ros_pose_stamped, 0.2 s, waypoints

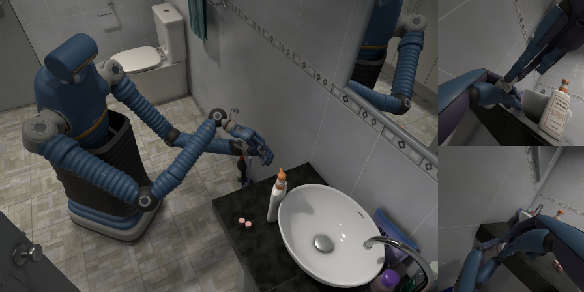R 928 132 824, 57 10 -82, 78 -38 49, 19, tips 15 24 144, 24 58 142, 7 59 142, -9 35 58. L 969 87 784, 49 -86 16, -69 -50 -52, 0, tips 15 -35 144, 23 -50 141, 6 -45 141, -10 -47 137. Camera 1136 -852 1867, -27 64 -72, 94 35 -3
right_pose: {position: {x: 0.9282, y: 0.1318, z: 0.8244}, orientation: {x: 0.785, y: 0.542, z: 0.273, w: 0.126}}
right_gripper: {position: 0.0192}
right_thumb: {thumb_x: 0.0147, thumb_y: 0.0241, thumb_z: 0.1443}
right_index: {index_x: 0.0238, index_y: 0.0577, index_z: 0.1424}
right_middle: {middle_x: 0.0066, middle_y: 0.0588, middle_z: 0.1420}
right_ring: {ring_x: -0.0088, ring_y: 0.0355, ring_z: 0.0577}
left_pose: {position: {x: 0.9692, y: 0.0869, z: 0.7836}, orientation: {x: 0.450, y: -0.466, z: 0.739, w: 0.187}}
left_gripper: {position: 0.0000}
left_thumb: {thumb_x: 0.0146, thumb_y: -0.0349, thumb_z: 0.1442}
left_index: {index_x: 0.0233, index_y: -0.0500, index_z: 0.1408}
left_middle: {middle_x: 0.0060, middle_y: -0.0452, middle_z: 0.1409}
left_ring: {ring_x: -0.0104, ring_y: -0.0467, ring_z: 0.1373}

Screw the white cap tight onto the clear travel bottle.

right_pose: {position: {x: 0.9283, y: 0.1338, z: 0.8243}, orientation: {x: 0.887, y: 0.349, z: 0.294, w: 0.070}}
right_gripper: {position: 0.0042}
right_thumb: {thumb_x: 0.0157, thumb_y: 0.0350, thumb_z: 0.1444}
right_index: {index_x: 0.0226, index_y: 0.0530, index_z: 0.1401}
right_middle: {middle_x: 0.0061, middle_y: 0.0526, middle_z: 0.1395}
right_ring: {ring_x: -0.0088, ring_y: 0.0347, ring_z: 0.0581}
left_pose: {position: {x: 0.9690, y: 0.0873, z: 0.7837}, orientation: {x: 0.450, y: -0.466, z: 0.739, w: 0.186}}
left_thumb: {thumb_x: 0.0155, thumb_y: -0.0424, thumb_z: 0.1433}
left_index: {index_x: 0.0220, index_y: -0.0459, index_z: 0.1397}
left_middle: {middle_x: 0.0060, middle_y: -0.0448, middle_z: 0.1403}
left_ring: {ring_x: -0.0103, ring_y: -0.0457, ring_z: 0.1370}
